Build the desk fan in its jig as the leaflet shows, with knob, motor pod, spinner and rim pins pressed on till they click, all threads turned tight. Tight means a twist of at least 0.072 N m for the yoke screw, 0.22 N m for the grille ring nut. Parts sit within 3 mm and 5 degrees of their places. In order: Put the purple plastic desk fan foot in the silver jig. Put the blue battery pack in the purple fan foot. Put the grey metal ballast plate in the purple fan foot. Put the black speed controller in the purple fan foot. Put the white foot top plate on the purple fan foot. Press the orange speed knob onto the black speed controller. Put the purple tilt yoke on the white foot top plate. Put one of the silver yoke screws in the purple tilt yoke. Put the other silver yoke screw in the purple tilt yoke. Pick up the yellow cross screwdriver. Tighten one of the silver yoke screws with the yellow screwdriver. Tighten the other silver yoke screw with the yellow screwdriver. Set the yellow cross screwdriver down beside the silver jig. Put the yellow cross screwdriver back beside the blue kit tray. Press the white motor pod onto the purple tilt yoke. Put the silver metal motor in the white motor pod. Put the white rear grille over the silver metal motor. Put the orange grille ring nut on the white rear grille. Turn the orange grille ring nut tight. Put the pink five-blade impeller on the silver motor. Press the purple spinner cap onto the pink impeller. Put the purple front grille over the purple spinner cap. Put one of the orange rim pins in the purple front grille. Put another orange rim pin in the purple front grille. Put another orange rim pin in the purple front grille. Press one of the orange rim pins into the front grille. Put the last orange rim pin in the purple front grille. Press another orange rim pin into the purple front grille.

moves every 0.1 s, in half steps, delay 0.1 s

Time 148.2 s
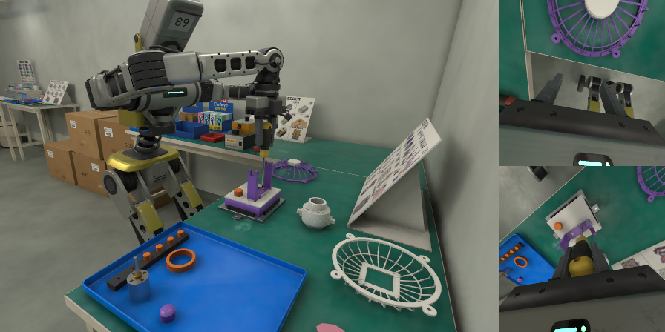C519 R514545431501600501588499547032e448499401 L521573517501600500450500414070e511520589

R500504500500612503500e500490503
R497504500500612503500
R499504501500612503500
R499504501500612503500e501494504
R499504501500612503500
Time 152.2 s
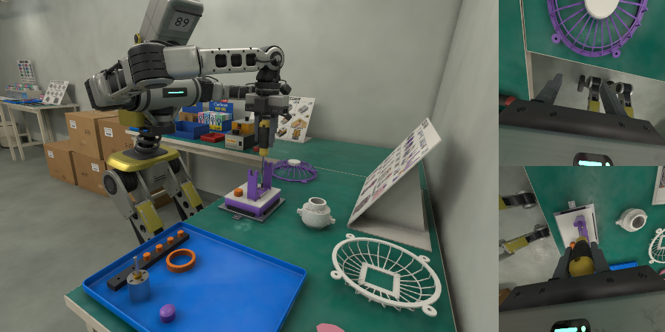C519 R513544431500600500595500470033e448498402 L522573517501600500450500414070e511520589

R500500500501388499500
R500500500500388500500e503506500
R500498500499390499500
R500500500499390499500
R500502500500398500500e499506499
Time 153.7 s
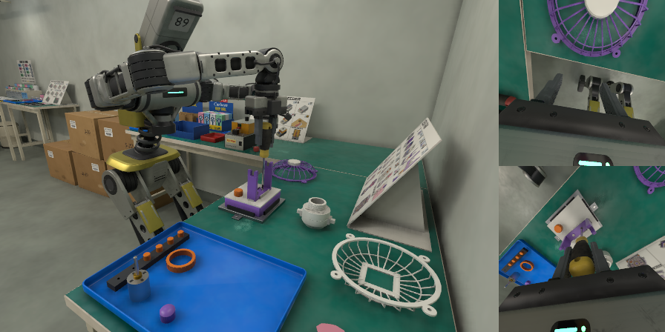C519 R514546431501600500593499538032e448500401 L521573518501600500450500414070e511520589

R499506499500612503500e500490503
R497506500500612503500
R497506500500612503500
R497506500500612503500
R497506500500612503500e500490503
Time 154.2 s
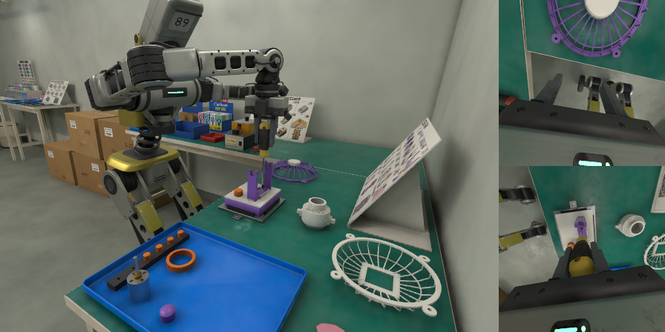C519 R514546431501600500581499441032e448498401 L522573518501600500450500414070e511520589

R499506501500612503500
R499506501500612503500
R499506501501614501500e497488503
R497506500501614501500
R499506501503612503500
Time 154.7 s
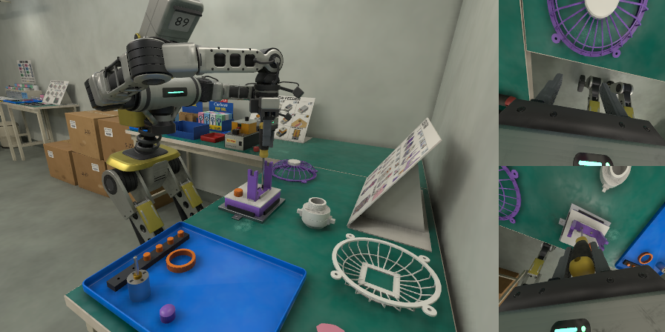C519 R514546431501600500492500400032e447494402 L521573518501600500450500414070e511520589

R499506501503612503500e501492504
R499506501501612501500
R499506501501612501500
R499506501501612501500e500488506
R500506500501612501500
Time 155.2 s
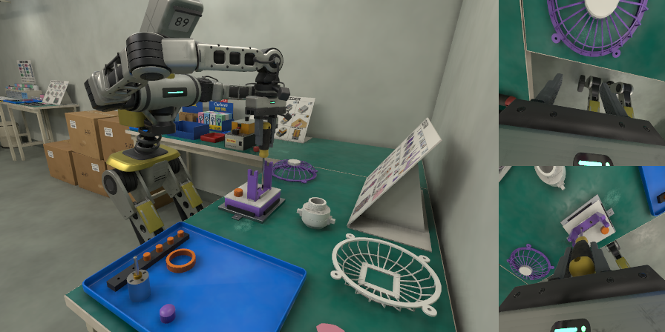C519 R514546431501600499411500454032e447491403 L521573517501600500450500414070e511520589

R501506501501612501500e498486507
R501506501501612501500
R499506501501612501500
R499504501500606500500e497486506
R500498500500568500500
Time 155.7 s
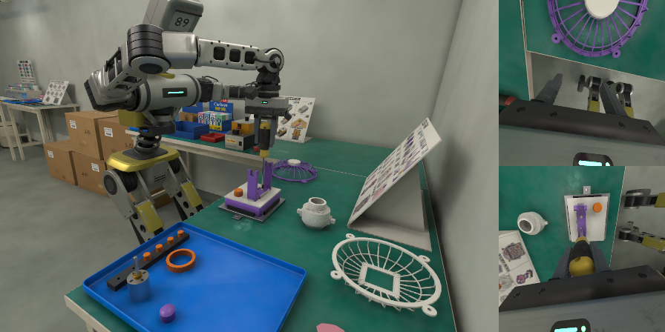C519 R514546431500600500413500550032e446488405 L521573517501600500450500414070e511520589

R500492500501518501500
R500490500500460500500
R500494500500414500500e502508496
R500498500500394500500
R500500500500390500500
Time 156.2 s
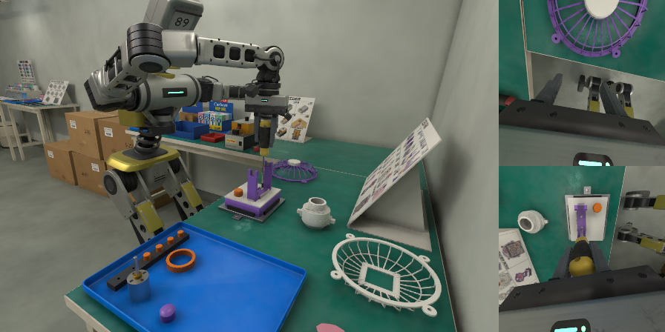C519 R514544431500600500401500511033e447489404 L522573517501600500450500414070e511520589

R500500500500390500500e500512494
R500500500500390500500
R500498500500390500500
R500500500500390500500e502512496
R500500500500390500500
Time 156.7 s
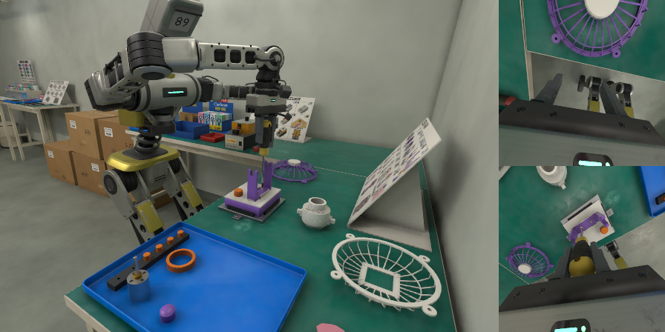C519 R514544431500600500438500421033e447493403 L522573517501600500450500414070e511520589

R499500501500390500500
R499500501500390500500e500510497
R499500499500390500500
R500498500500390500500e501506499
R501500499500390500500
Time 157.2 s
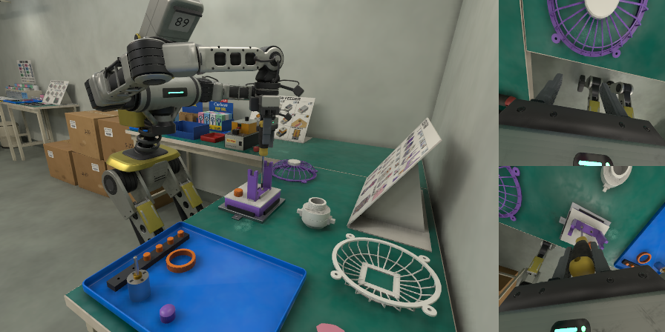C519 R513544431500600500534500406033e448495402 L522573517501600500450500414070e511520589

R501500499500388500500
R500500500500388500500e503508500
R500500500500390500500
R500500500500390500500
R500500500500390500500e497506497
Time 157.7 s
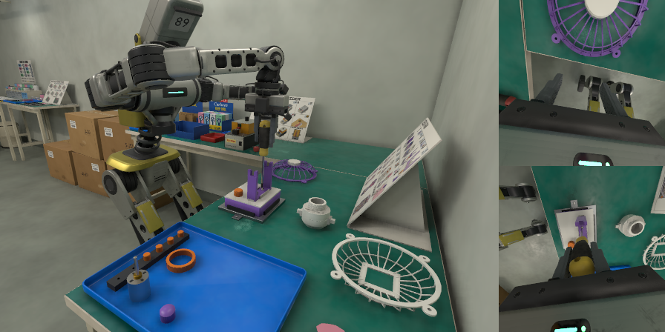C519 R513544431500600500598500480033e448498402 L521573518501600500450500414070e511520589

R500500500501390499500
R500498500501390499500
R500500500500388500500e499506499
R500500500499388499500
R501500501499398499500
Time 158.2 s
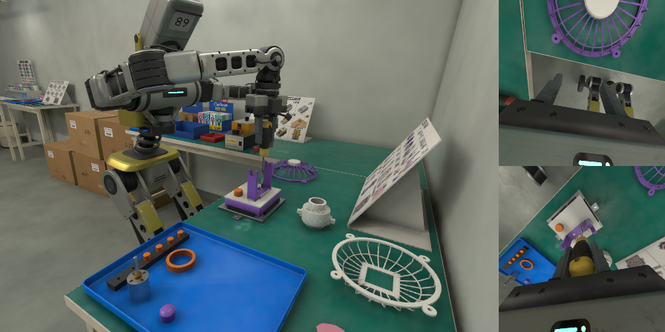C519 R513544431500600500568500573033e448500401 L522573517501600500450500414070e511520589

R500508500500436500500
R500514500500476500500
hold
hold
hold
R500508500501544501500e501496501
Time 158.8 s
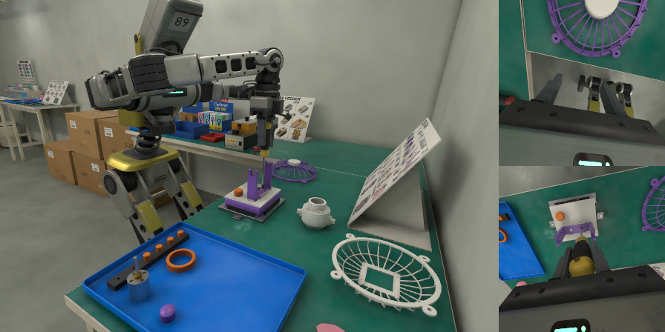C519 R514545431501600500545500590032e449502401 L521573518501600500450500414070e511520589

R500508500501590501500e497492500
R500506500500610503500e500492503
R500506500500612503500
R499506499500612503500
R497506500500612500500e499496499
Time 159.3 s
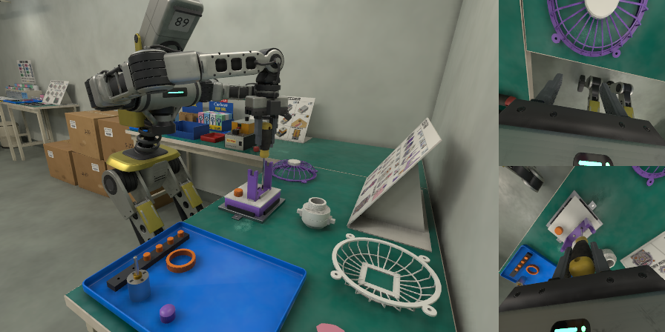C519 R514546431500600500596500529032e448500401 L521573518501600500450500414070e511520589

R497506500500612503500
R500506500500612503500e501492504
R499506501500612503500
R497506500500612503500e500490503
R497506500501612501500
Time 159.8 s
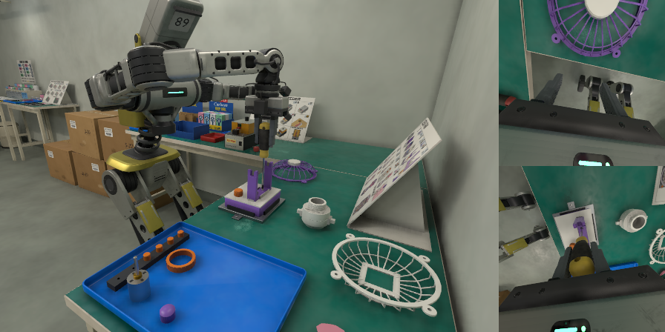C519 R514546431501600500575499434032e448497401 L521573518501600500450500414070e511520589

R499506501501612501500
R499506501500612503500e498490504
R499506501500612503500
R499506501501614501500
R499506501501612501500e497488503
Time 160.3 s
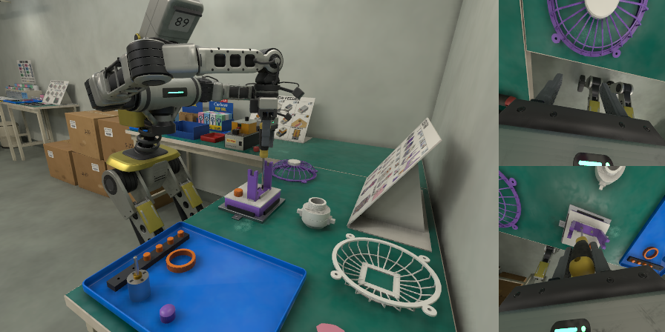C519 R514546431501600499483500401032e447495402 L521573518501600500450500414070e511520589

R500506500503612503500
R500506500501612501500
R499506501501612501500e498488504
R499506501501612501500
R500506500501612501500
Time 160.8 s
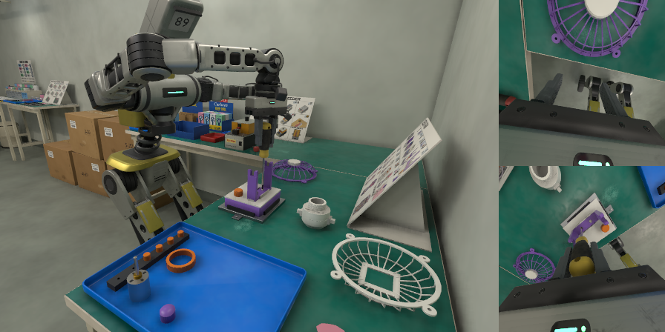C519 R514546431500600500407500463032e447491403 L521573518501600500450500414070e511520589

R501506501501612501500e500488506
R500506500501612501500
R499504501500606500500
R499498501500568500500
R500492500500518500500
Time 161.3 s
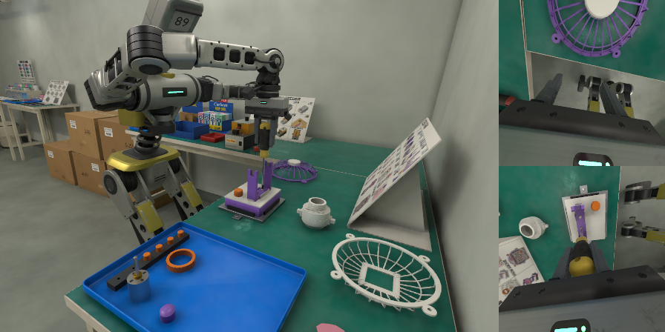C519 R513546431500600500416500555032e446489404 L521573518501600500450500414070e511520589

R501490501500460500500e501496504
R501494501500416500500e501504501
R500498500500394500500
R499500499500390500500
R500500500500390500500e503514494
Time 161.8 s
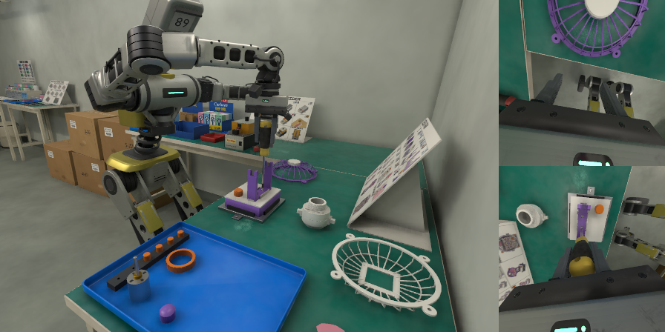C519 R514544431500600500400500500032e447491404 L522573517500600500450500414070e511520589

R500500500500390500500
R500498500500390500500e503510497
R499500499500390500500
R500500500500390500500e500508497
R500500500500390500500
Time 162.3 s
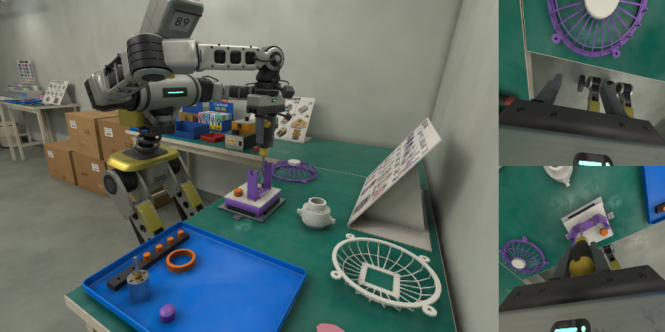C519 R513544431500600500447500415032e447494402 L522573518501600500450500414070e511520589

R500500500500388500500
R499500499500388500500e500510497
R500500500500390500500
R500498500500390500500
R500500500500390500500e501508499
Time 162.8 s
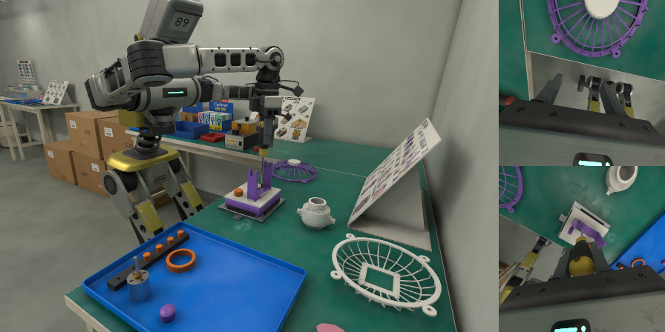C519 R513544431500600500544500410032e448497402 L521573518501600500450500414070e511520589

R500500500500390500500
R500500500500390500500
R500500500501390499500e500506497
R500500500501390499500
R500498500499388499500
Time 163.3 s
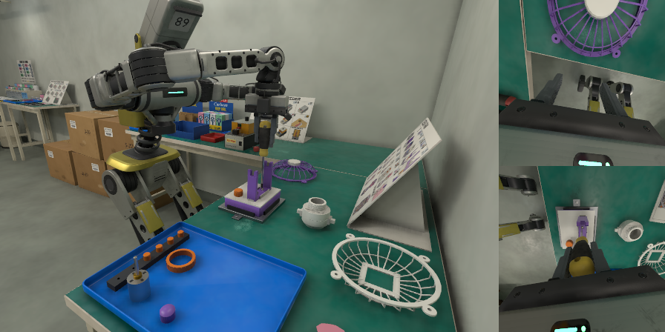C519 R513545431500600501600500490032e448499401 L522573517501600500450500414070e511520589

R500500500499388499500e503506500
R501500501500390500500
R500500500500390500500
R500502500500396500500e499506499
R500508500500434500500
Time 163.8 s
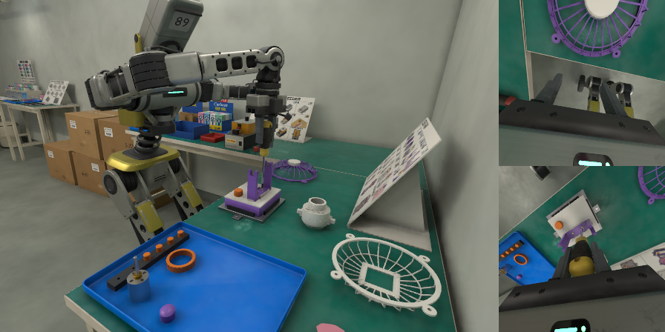C519 R514545431500600500560500580032e449501401 L522573518501600500450500414070e511520589

R500512500
R500510500
R499508499500500500500
hold
hold
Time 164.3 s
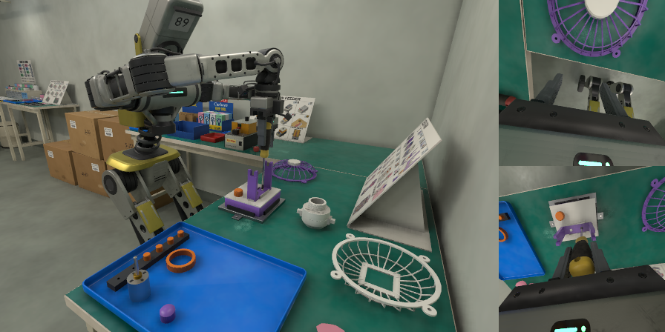C519 R514546431501600500544500590032e448502401 L521573518501600500450500414070e511520589

R500508500500546503500
R500508500500592503500
R500506500500610503500e499492501
R499506499501612501500
R499506499501612501500
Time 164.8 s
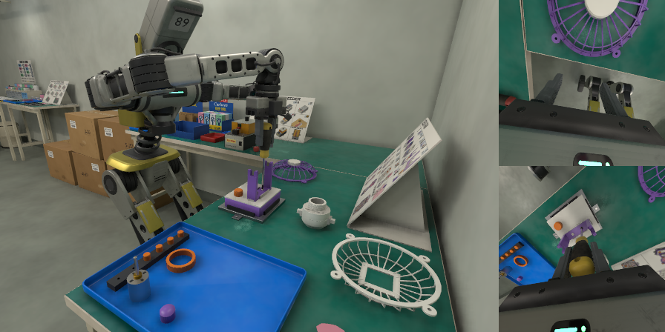C519 R514546431500600500588500548032e448501401 L521573518501600500450500414070e511520589

R499506501500612503500e500494503
R499506501500612503500
R499506501500612503500
R499506501500612503500e500492503
R499506501500612503500
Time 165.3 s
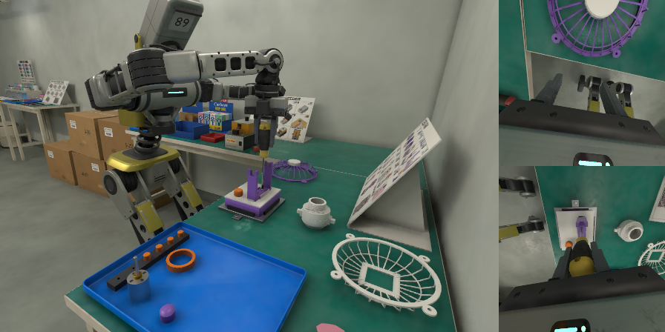C519 R514546431501600500587499450032e448499401 L521573518501600500450500414070e511520589

R499506501501612501500
R497506500501614501500e499490501
R499506501501614501500
R499506501500612503500
R500506500501612501500e501490504
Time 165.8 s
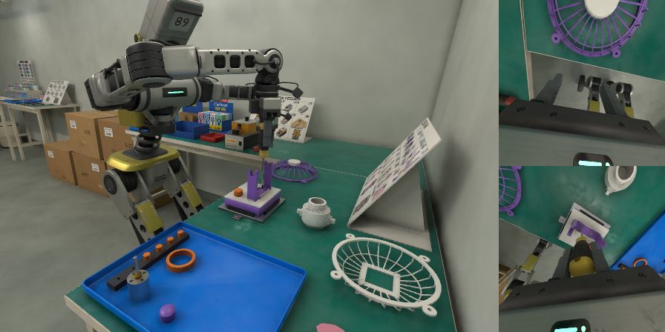C519 R513546431501600500503500400032e448496402 L521573518501600500450500414070e511520589

R500506500501612501500
R499506501501612501500
R499506501501612501500e498488504
R500506500501612501500
R500506500501612501500
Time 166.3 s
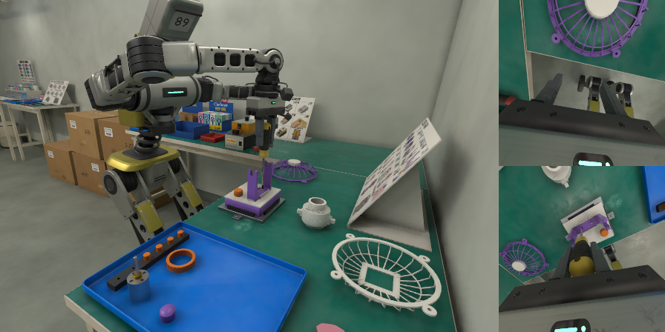C519 R513546431501600500417500445032e447493403 L521573518501600500450500414070e511520589

R500506500501612501500e500486506
R500506500501612501500
R499506501501614501500
R500504503500606500500
R500498500500566500500
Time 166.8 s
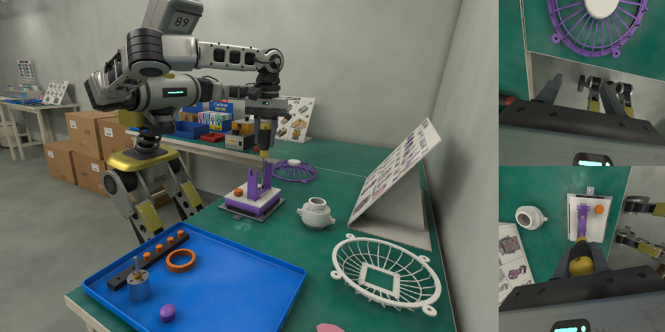C519 R514546431500600500409500542032e447490404 L521573518501600500450500414070e511520589

R500492500501518501500
R500490500500460500500e500494503
R501494501500416500500
R501498501500394500500
R500500500500390500500
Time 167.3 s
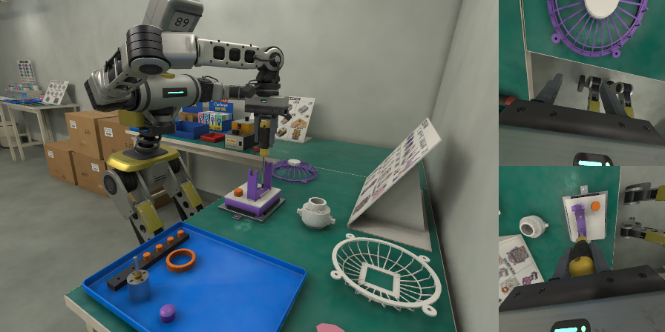C519 R514545431500600500402500521032e447491404 L521573518501600500450500414070e511520589

R499500499500390500500e500512494
R499500501500390500500
R500500500500390500500
R500500500500390500500e500508497
R500500500500390500500
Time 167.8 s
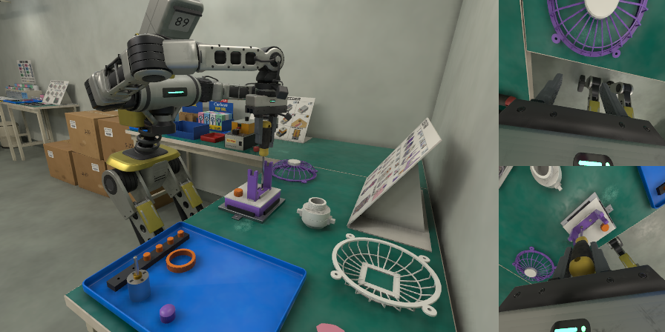C519 R513545431500600500431500428032e447494403 L522573517501600500450500414070e511520589

R500498500500390500500
R499500499500390500500e500510497
R499500499501390499500
R500500500500388500500
R500500500500388500500e503506500
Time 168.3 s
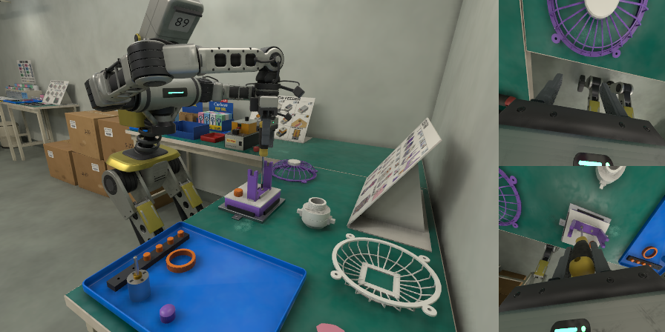C519 R513545431500600500525500403032e448497402 L521573518501600500450500414070e511520589

R500500500500390500500
R500498500500390500500
R500500500500390500500e501508499
R500500500500390500500
R500498500501390499500
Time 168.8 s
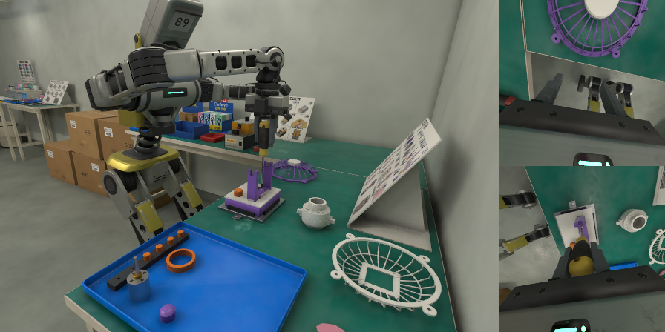C519 R513545431499600500595501470032e448499402 L522573517501600500450500414070e511520589

R500500500501390499500e501506499
R500500500500388500500
R500500500499388499500
R501500501500390497500e503504500
R500500500501398499500
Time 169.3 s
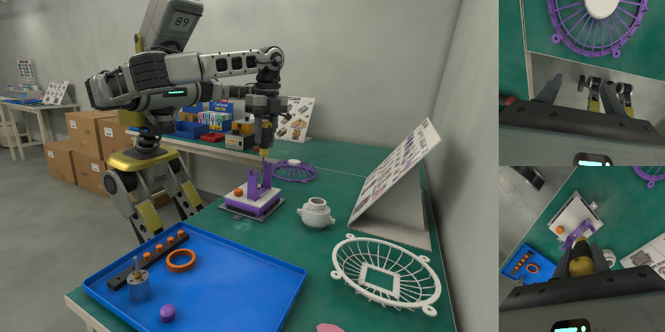C519 R513545431500600500575500566032e449501401 L522573518501600500450500414070e511520589

R500506500500434500500
R500514500
R500512500500496500500
hold
hold
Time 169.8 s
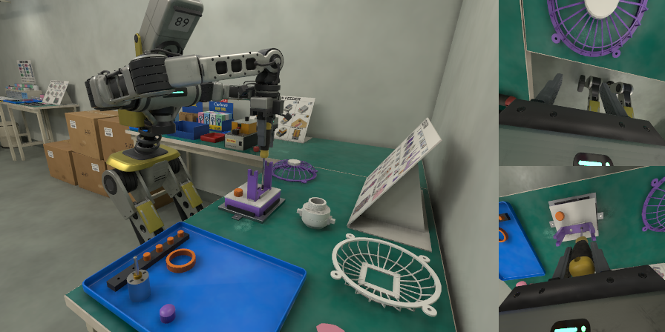C519 R514546431501600500544500590032e449502401 L521573518501600500450500414070e511520589

hold
R500506500500546503500
R500506500500592503500e499494501
R500506500500610500500
R499506499500612500500
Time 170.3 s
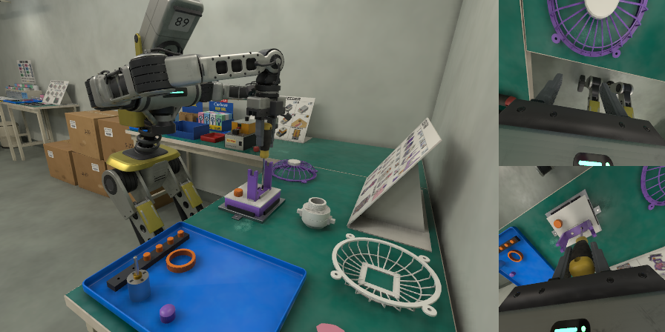C519 R514546431501600500583499556032e448501401 L521573518501600500450500414070e511520589

R499506499500612503500e499494501
R500506500500612503500
R499506501500612503500
R499506501500612503500e499492501
R497506500501612501500
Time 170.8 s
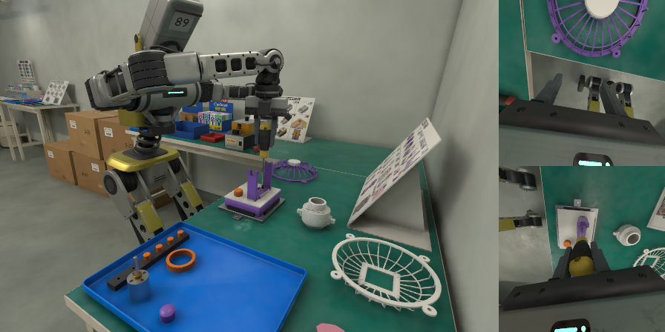C519 R514546431501600500591499459032e448500401 L522573517501600500450500414070e511520589

R497506500501612501500
R499506501500612503500e501494504
R499506501500612503500
R499506501500612503500e497490503
R500506500501612501500
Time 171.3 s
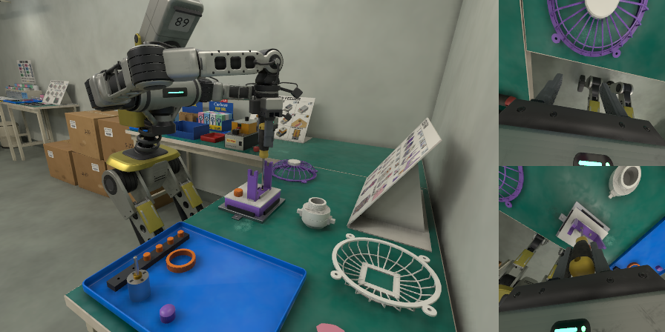C519 R514546431501600500513499401032e448497401 L521573518501600500450500414070e511520589

R500506500501612501500
R499506501501614501500e500490503
R499506501501614501500
R499506501501612501500
R500506500501612501500e498488504
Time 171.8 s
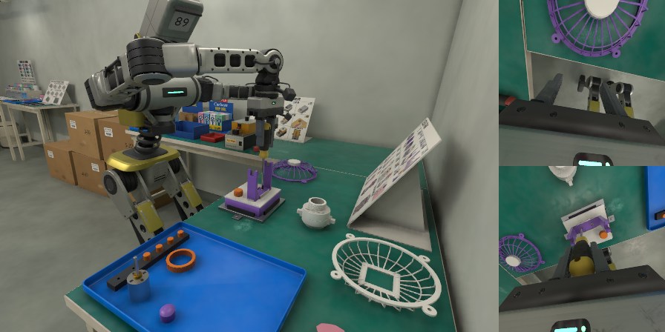C519 R514546431501600500422500437032e447495402 L521573518501600500450500414070e511520589

R500506500501612501500
R500506500501612501500
R500506500501612501500e498488504
R500506500501612501500
R500504503500604500500
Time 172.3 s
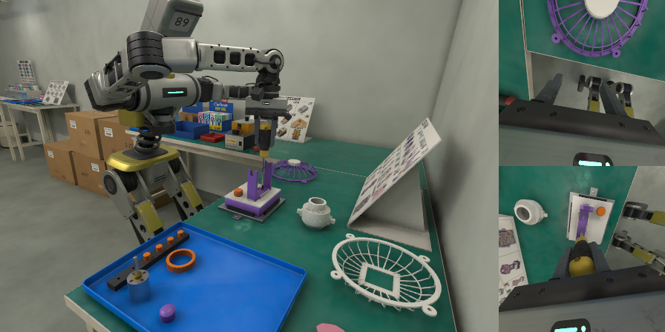C519 R514546431500600500406500533032e447491403 L521573518501600500450500414070e511520589

R500498503500568500500
R500492500500520500500
R500490500500460500500
R500494500500414500500e501504499
R500498500500394500500
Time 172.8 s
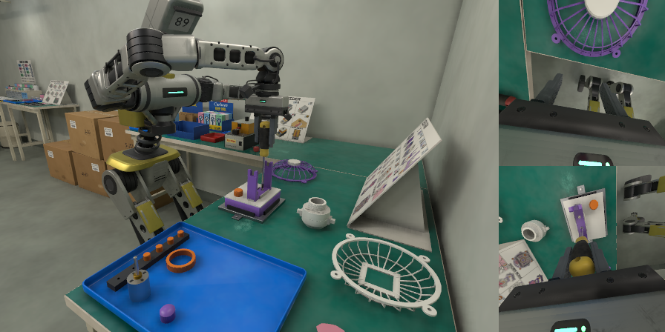C519 R514545431500600500405500530032e447491403 L522573517501600500450500414070e511520589

R500500500500390500500
R500500500500390500500e502514496
R500500500500390500500
R500498500500390500500e501508499
R499500499500390500500
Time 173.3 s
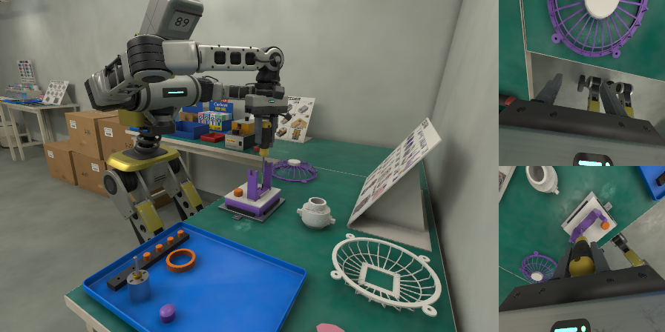C519 R513545431500600500424500435032e447494402 L522573517501600500450500414070e511520589

R500500500500390500500
R500500500500390500500e501508499
R500500500500390500500
R500500500500390500500
R500500500500390500500e501508499
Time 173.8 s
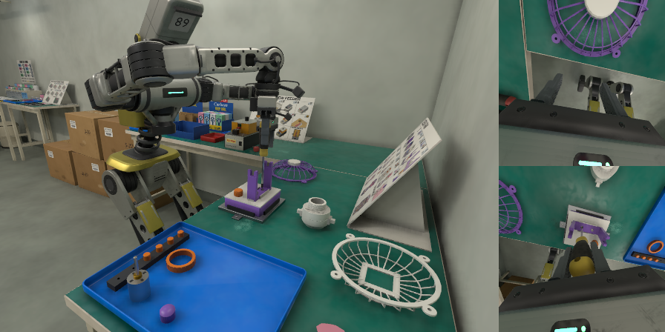C519 R513545431500600500515500401032e448497402 L522573518501600500450500414070e511520589

R500500500500388500500
R500498500500388500500
R500500500500390500500e501508499
R500500500500390500500
R500500500499390499500
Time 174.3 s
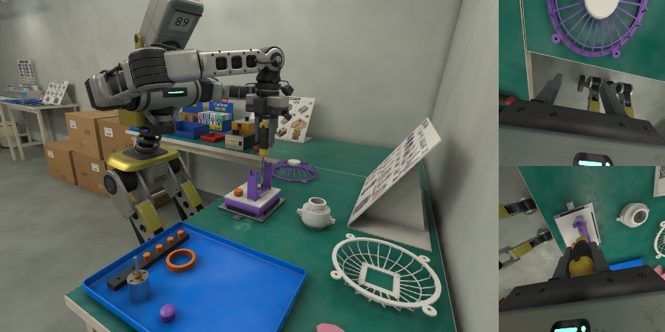C519 R513545431499600500592501461032e448499402 L522573518501600500450500414070e511520589

R500500500501390499500e497506497
R500500500501390499500
R501498499500390500500
R500500500500388500500e500502500
R500500500500388500500
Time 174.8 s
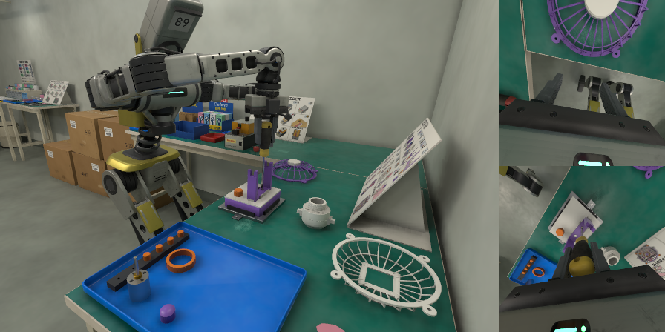C519 R514545431499600500582500558032e449501401 L522573517501600500450500414070e511520589

R500500500499396499500
R500508500500436500500
R500514500500476500500
R500510500
hold
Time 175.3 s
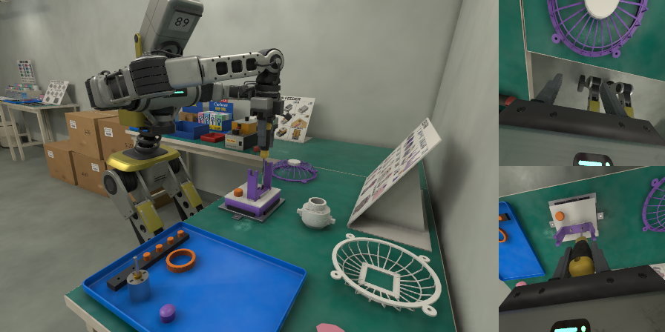C519 R514546431500600500544500590032e449503401 L521573518501600500450500414070e511520589

hold
hold
R499506499500544500500
R499506499501588501500e500494500
R500506500501608501500
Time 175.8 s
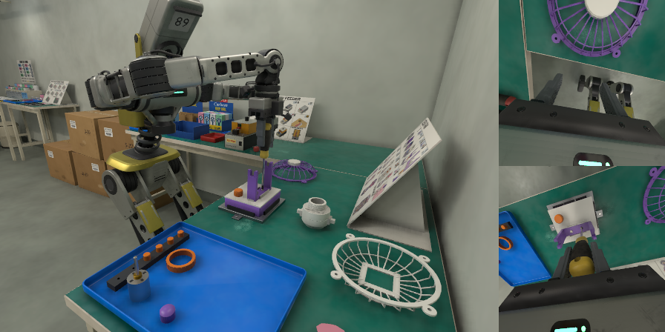C519 R514546431501600500569499572032e449502401 L521573518501600500450500414070e511520589

R500506500500610503500
R500506500500610503500e500492503
R500506500500610503500
R499506501499610501500
R497506500499610501500
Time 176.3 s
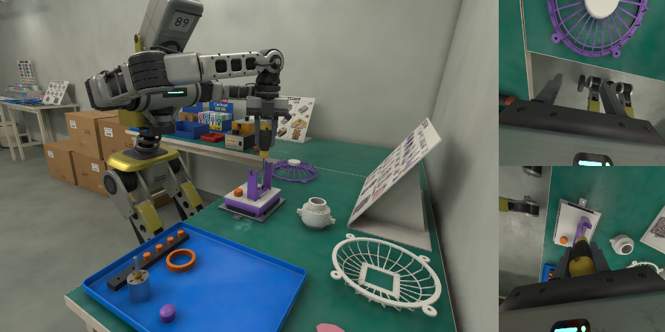C519 R514546431500600500598499482032e448500401 L521573518501600500450500414070e511520589

R499506499501610501500e496492498
R499506499501610501500
R499506501500610503500
R499506501500610503500
R499506501501610501500e499492501
